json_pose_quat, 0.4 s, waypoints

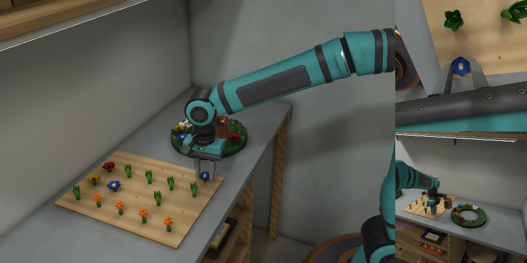R 557 222 36, 0 0 -100, 96 29 0, 32. Camera 36 915 692, 53 -68 -51, -80 -60 -4
{"arm": {"position": [0.557, 0.222, 0.036], "rotation": [0.001, 0.596, 0.803, 0.000], "gripper": 0.032}}

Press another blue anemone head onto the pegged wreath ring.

{"arm": {"position": [0.558, 0.214, 0.084], "rotation": [0.002, 0.599, 0.800, 0.000]}}
